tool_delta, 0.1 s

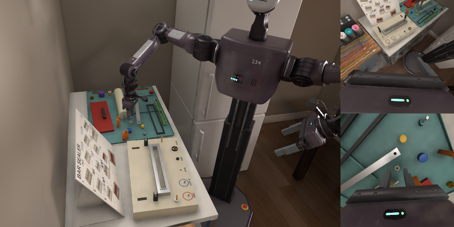R -173 895 1246, 0 100 0, -30 0 -95, 34. L 401 542 654, -59 74 33, 49 0 87, 110. Base. Camera 1830, 4 57 82, 100 -6 0

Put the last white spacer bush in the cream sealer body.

R500499510501500499500 L500500500 B500500500
